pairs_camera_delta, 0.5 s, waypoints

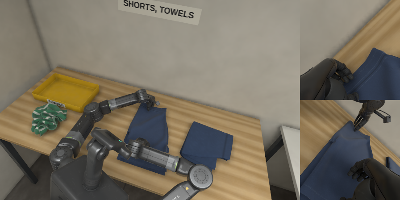R -66 291 1081, -7 72 69, 33 -63 70, 52, tips 15 13 124, 21 80 125, 4 81 125, -13 81 121, -28 84 109. L 2 54 1378, -6 70 71, -47 61 -64, 31, tips 15 -24 124, 21 -69 125, 4 -69 125, -13 -69 122, -28 -70 109. Base. Camera 1010, 8 -72 -69

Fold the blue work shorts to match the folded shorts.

R: position x=+61 y=-25 z=+4 rotation rx=+0.9 ry=-5.2 rz=-2.8 grip=+10 thumb thumb_x=+0 thumb_y=-5 thumb_z=+0 index index_x=+0 index_y=+5 index_z=+0 middle middle_x=+0 middle_y=+4 middle_z=+0 ring ring_x=+0 ring_y=+6 ring_z=+0 little little_x=+0 little_y=+4 little_z=+0 | L: position x=-7 y=-15 z=-35 grip=+1 thumb thumb_x=+0 thumb_y=+1 thumb_z=+0 index index_x=+0 index_y=-2 index_z=+0 middle middle_x=+0 middle_y=-2 middle_z=+0 ring ring_x=+0 ring_y=+0 ring_z=+0 little little_x=+0 little_y=-1 little_z=+0 | base forward=+0 left=+0 turn_left=+0.0
